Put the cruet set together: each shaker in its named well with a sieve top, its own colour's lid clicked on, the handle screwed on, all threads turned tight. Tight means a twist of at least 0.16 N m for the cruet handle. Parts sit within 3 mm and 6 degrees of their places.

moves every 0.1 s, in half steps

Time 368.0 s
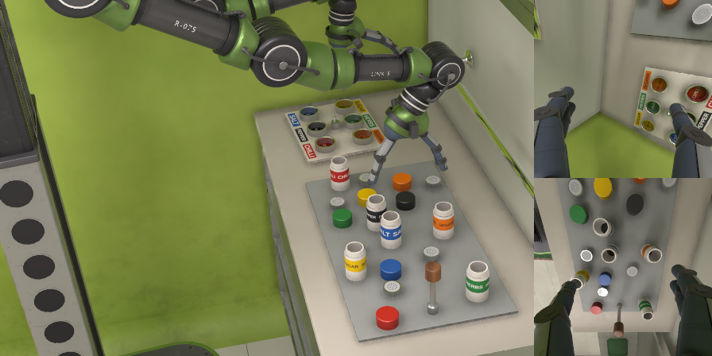C535 R547761624500600500597500524126t500425646i512574647m488574647e481676606 L537754729546588512415548479126t500575645i512426647m488426647e439695706

R481492496 L494500501t500499500i500501500m500501500
R481496496500500497500 L497502500501506498500t500491500i500509500m500509500
R482502495502500494500 L494502498502514497500t500488500i500512500m500512500
R487508491503502485500 L489504495503524495500t500489500i500511500m500511500
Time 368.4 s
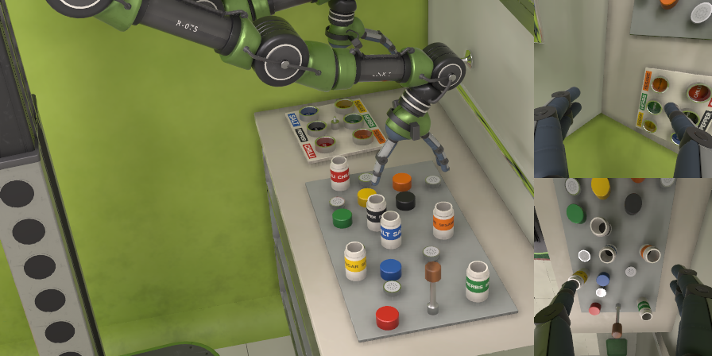C535 R547762624502600501597498524126t500425646i512574647m488574647e481676606 L537755728548587510414549483112t500565646i512436647m488436647e438696705

R491512489506502477500 L485504490506534492500t500489500i500511500m500511500
R493510485508502471500 L483506486506542492500t500489500i500511500m500511500
R498508486509502470500 L482506485509546491500t500489500i500511500m500511500
R505506486509502470500 L480506486507546493500t500489500i500511500m500511500
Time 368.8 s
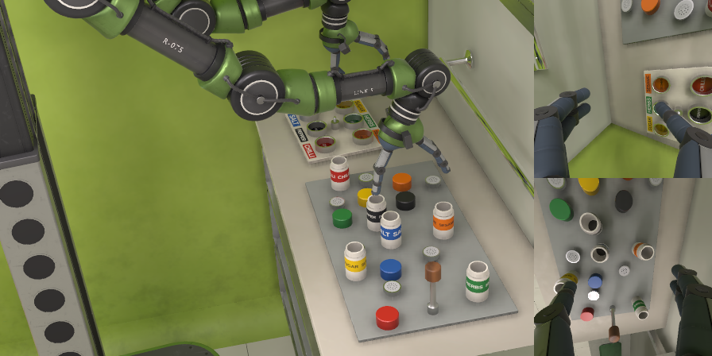C535 R548764622517598505596482523126t500425646i512574647m488574647e470690601 L535755726553585502415553505087t500553646i512449647m488449647e433699704

R510506490509502470500 L476508486509546494500t500489500i500511500m500511500
R508502489507502469500 L473508486511546495500t500489500i500511500m500511500
R505498489509502467500 L470506487511546495500t500489500i500511500m500511500
R499490487509502467500 L468506487512546496500t500493499i500505499m500505499
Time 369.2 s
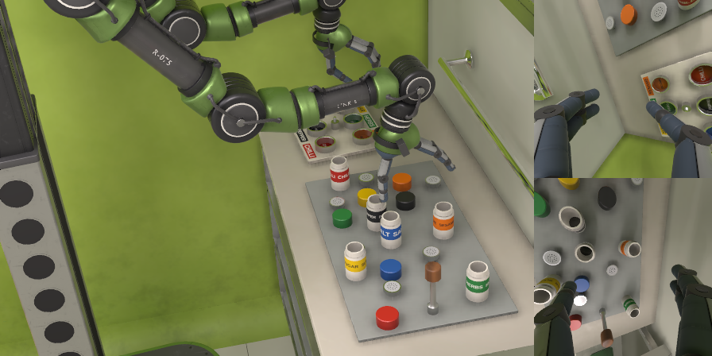C535 R550764620535593510591464520126t500425646i512574647m488574647e461699598 L531756723554584492422554531061t500540646i512461647m488461647e428703702

R496484485509502467500 L465504487511546498500t500476495i500518497m500518497
R492478484507502469500 L462506488513544499500t500492498i500506499m500506499
R490474483507502469500 L461506490512544501500t500478494i500519497m500519497
R485468482507502469500 L460506491513544502500t500511502i500494501m500494501
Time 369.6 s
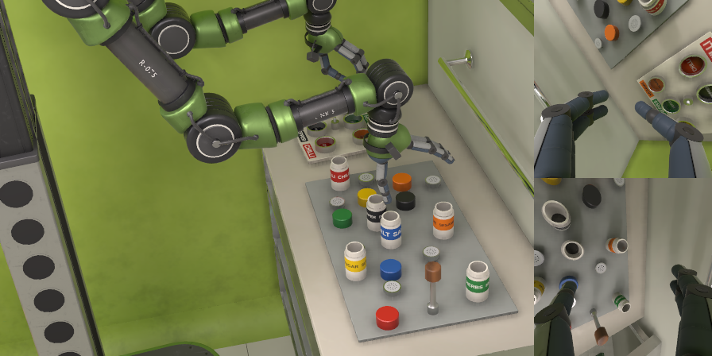C535 R550760617551585513583447517126t500425646i512574647m488574647e450706594 L525757720551584484433551554029t500521642i512475645m488475645e422707701

R481462482507502469500 L457506492513546502500
R478456482506502467500 L453504494515546503500i500489502m500489502
R474452482506502467500 L450504494515544503500t500506501
R469446481506502467500 L451502497517544504500
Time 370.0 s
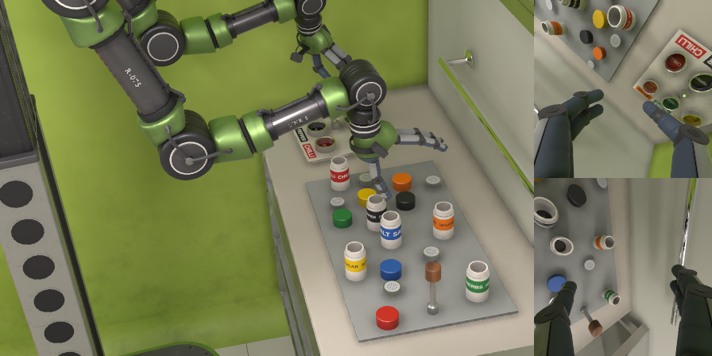C535 R547752613566573516572432514126t500425646i512574647m488574647e437712590 L518758719545587478449545574054t500536645i512465647m488465647e415710699

R465440480506502467500 L448504498515544506500
R462434478505502469500 L446504501517544507500
R459430478505502469500 L444502503518542510500
R458426480506502470500 L445502505518542510500
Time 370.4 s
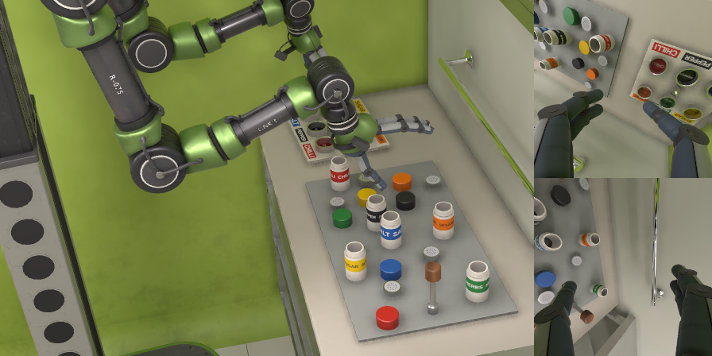C535 R541741609578560517559420511126t500425646i512574647m488574647e424715587 L509758719535591477468535588054t500536645i512465647m488465647e409712697

R455424481506502470500 L444500507519542511500
R455424481505502472500 L443500509519542511500
R454424482505502472500 L439498511519540511500
R454424482504502473500 L439496514520540514500
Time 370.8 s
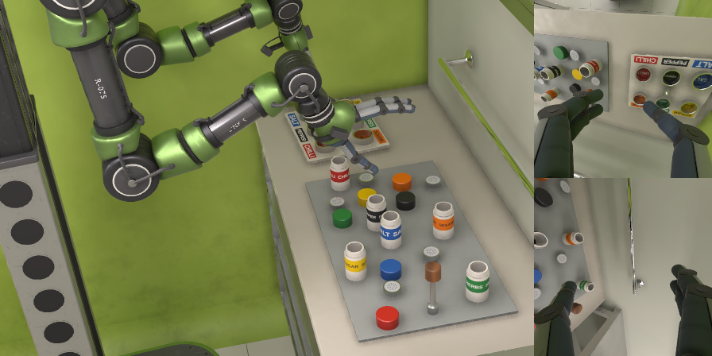C535 R534727606587546518545411507126t500425646i512574647m488574647e412717584 L499758720524595480489523597054t500536645i512465647m488465647e403714696

R453424484503502475500 L438496515520540514500
R453426484503502475500 L439494518521540515500
R452426486504502476500 L437492520521540515500
R450426484503502478500 L436490521522538518500
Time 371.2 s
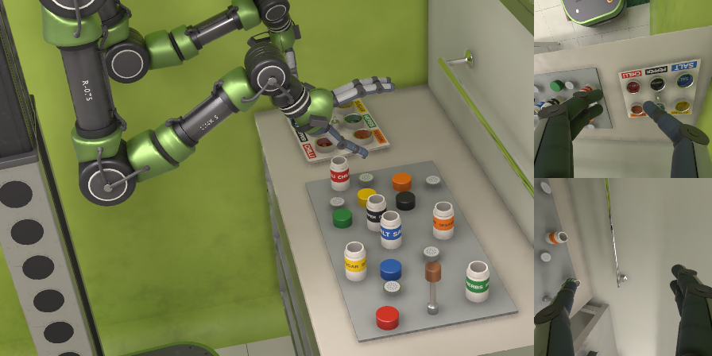C535 R527714603593533518532405505126t500425646i512574647m488574647e402717582 L489756723511599488511511599054t500536645i512465647m488465647e396716694

R449424486503502478500 L438488522522538518500
R455432488502502480500 L443488521520532517500
R461444492501502484500 L452488520517528514500
R473462496501500488500 L467492516512518511500
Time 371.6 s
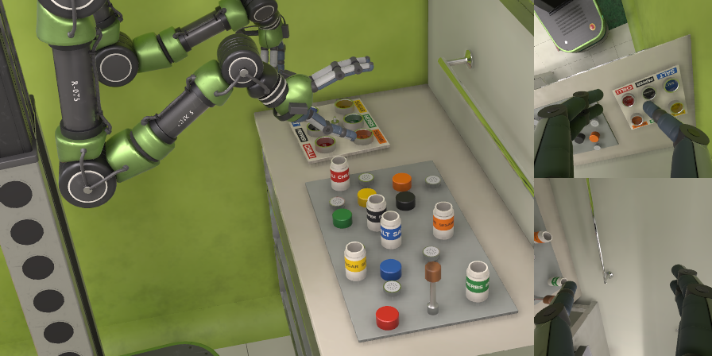C535 R520703600596522517522403503126t500425646i512574647m488574647e394716581 L480754726501600498528502596054t500536645i512465647m488465647e390717692

L480496511508510506500
L491500506503504502500
hold
R496502502
hold
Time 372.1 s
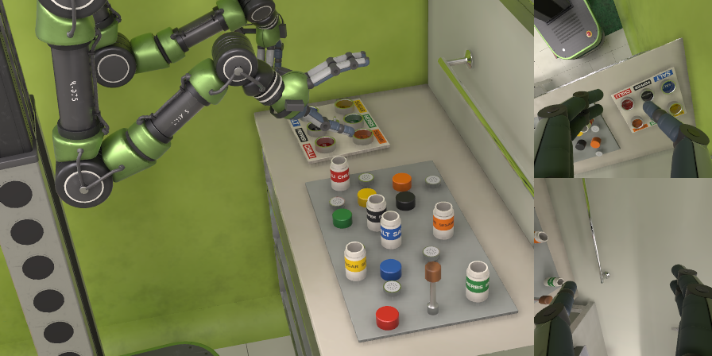C535 R519701600596520518520402503126t500425646i512574647m488574647e392716580 L479753727499600501531500595054t500536645i512465647m488465647e388717692

hold
hold
R494502505 L496504502
R493502507 L495504504
hold
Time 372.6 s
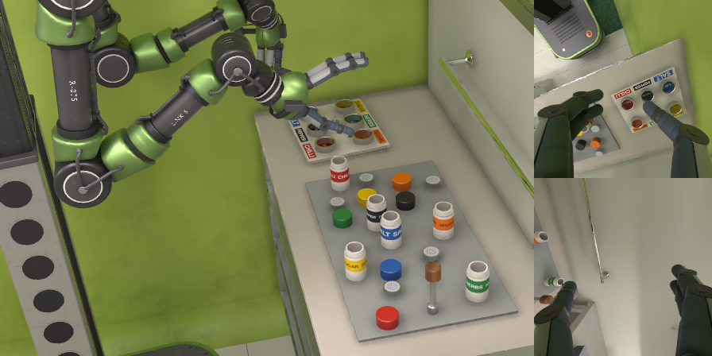C535 R519701600596520518520402503126t500425646i512574647m488574647e392716580 L479753727499600501531500595054t500536645i512465647m488465647e388717692

hold
hold
hold
B501498494
B505494483
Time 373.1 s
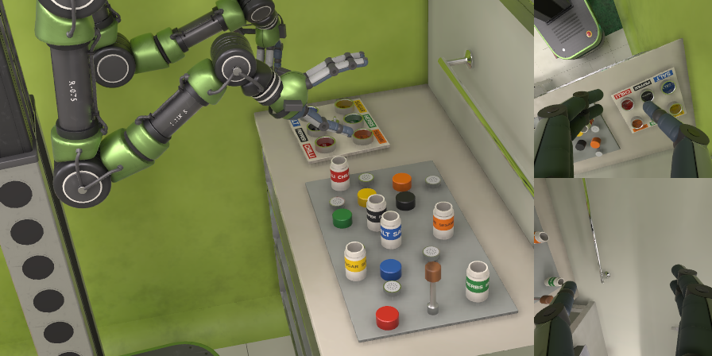C535 R519701600596520517520402503126t500425646i512574647m488574647e391716580 L479754727499600500532500595054t500536645i512465647m488465647e388717692

B509488468
B513482454
B515477443
B517474434
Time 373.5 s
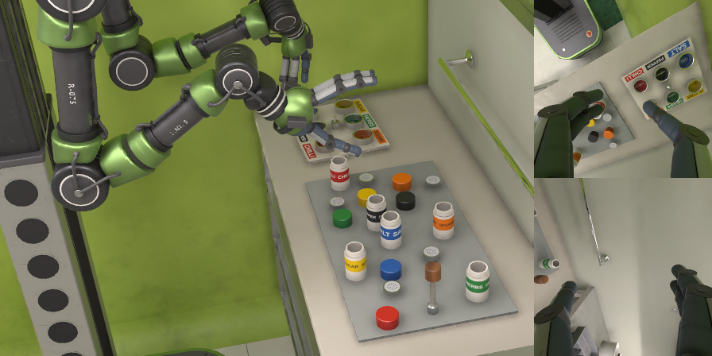C535 R522702580598521505521402501126t500425646i512574647m488574647e390716573 L497755710498600500543501590054t500536645i512465647m488465647e401717684

B519471425
B520470421
L488496489 B519469420
B518470423
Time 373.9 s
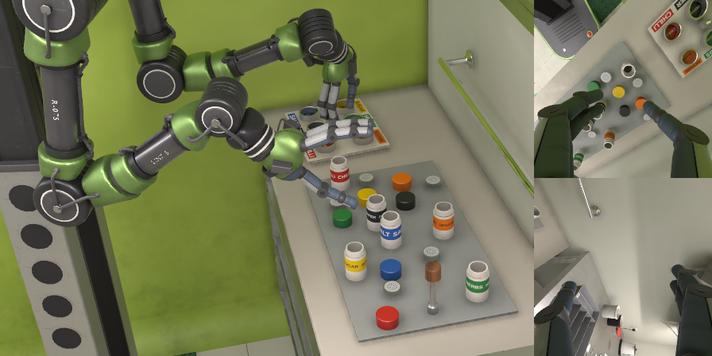C535 R515700538597520485520402496126t500425646i512574647m488574647e387715562 L519753671499600501561500579054t500536645i512465647m488465647e420717667

B516473428
B513477436
B511481447
B508486461
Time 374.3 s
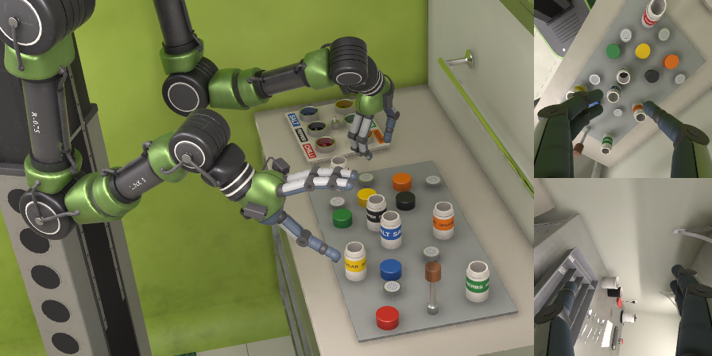C535 R505700507592520468519402493126t500425646i512574647m488574647e384716552 L533754637499600501574500567054t500536645i512465647m488465647e436717649

B506493477
hold
hold
hold
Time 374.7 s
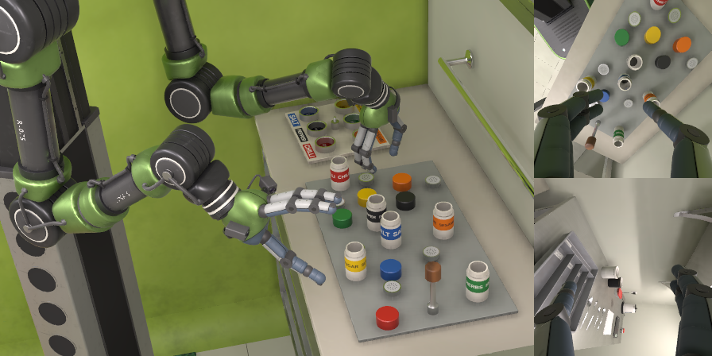C535 R501701499591520464519402492126t500425646i512574647m488574647e383716550 L534754627499600501577500564054t500536645i512465647m488465647e439717645

hold
hold
hold
hold
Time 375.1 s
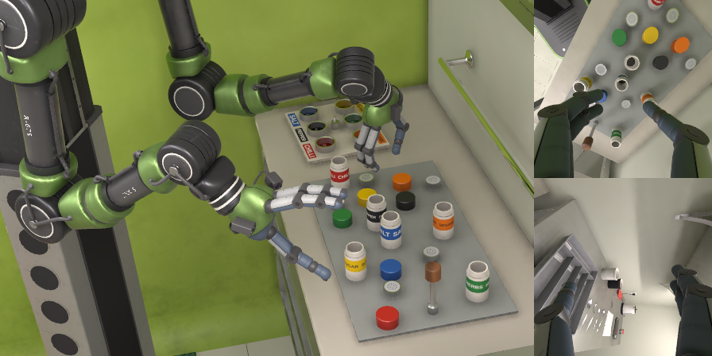C535 R502701500591520464519402492126t500425646i512574647m488574647e384716550 L535754628499600501577500564054t500536645i512465647m488465647e439717645

hold
hold
hold
R497504500 L497504500
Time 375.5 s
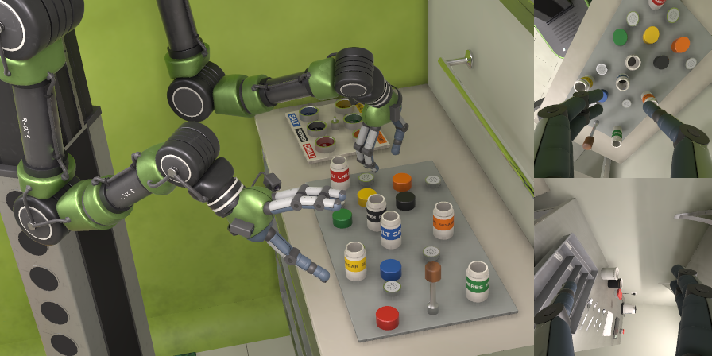C535 R502701500591520464519402492126t500425646i512574647m488574647e383716550 L535754628499600501577500564054t500536645i512465647m488465647e439717645

R495516497e524520483 L497514498e521512495
R493534495e524538483 L495532497e521530495
R495552494e524554483 L495548497e522546493
R496554495e524558483 L497552498e522552493
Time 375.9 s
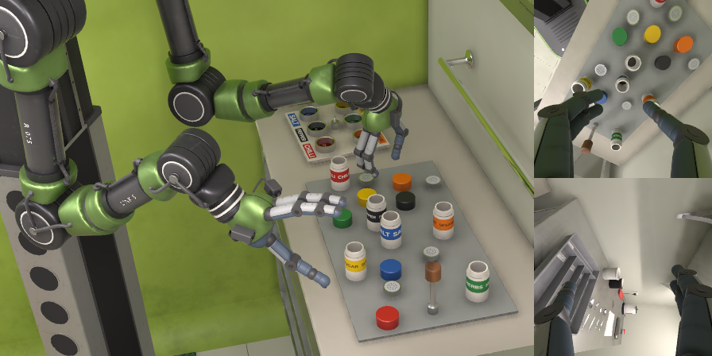C535 R502705500591520464519402492126t500425646i512574647m488574647e383720550 L534758628499600501577500564054t500536645i512465647m488465647e439721645

R498546496e525550481 L498544499e522544493
R497528498e524534483 Le522526493
hold
hold
